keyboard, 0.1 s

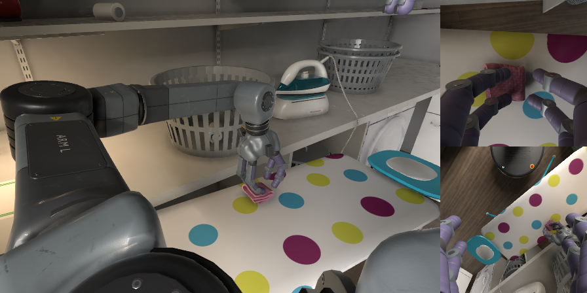R 319 -1 380, 0 100 0, -98 0 19, 151, tips 22 -87 176, 22 87 176, -22 87 176, -22 -87 176. L 116 465 637, 12 99 6, 88 -14 46, 31, tips 22 37 176, 22 -13 176, -22 -11 176, -22 32 175. Camera 464, 0 47 88, 100 1 0

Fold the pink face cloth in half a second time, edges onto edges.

L> r2 z4 ring 0 1 -1
